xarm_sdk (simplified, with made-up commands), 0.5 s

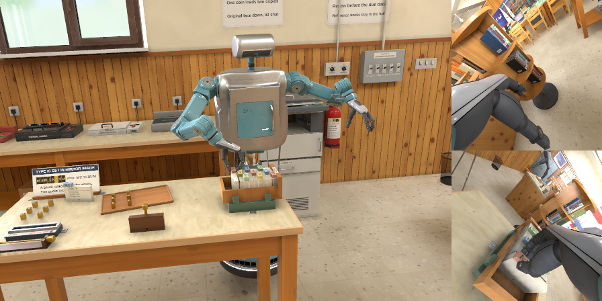R 538 -197 142, 13 4 -99, 5 100 5, 13, tips 15 33 124, 21 60 125, 4 61 125. L 345 470 220, 0 0 -100, -85 -52 0, 96, tips 15 12 123, 21 -106 124, 4 -106 125. Base. Camera 1844 -405 631, -95 13 -30, 15 99 -5
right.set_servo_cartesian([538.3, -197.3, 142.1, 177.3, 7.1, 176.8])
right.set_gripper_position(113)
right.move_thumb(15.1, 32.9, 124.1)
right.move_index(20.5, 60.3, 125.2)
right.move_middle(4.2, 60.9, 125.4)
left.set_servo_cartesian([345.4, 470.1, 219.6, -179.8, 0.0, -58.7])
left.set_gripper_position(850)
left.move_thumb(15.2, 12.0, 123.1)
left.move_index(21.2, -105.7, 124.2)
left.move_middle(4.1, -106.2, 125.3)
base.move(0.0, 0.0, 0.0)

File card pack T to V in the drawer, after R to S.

right.set_servo_cartesian([538.6, -193.5, 139.7, 177.3, 7.2, 176.9])
right.set_gripper_position(4)
right.move_thumb(14.1, 32.9, 124.1)
right.move_index(20.5, 59.3, 125.2)
right.move_middle(4.3, 59.9, 125.4)
left.set_servo_cartesian([345.3, 470.2, 219.5, -179.8, 0.0, -58.7])
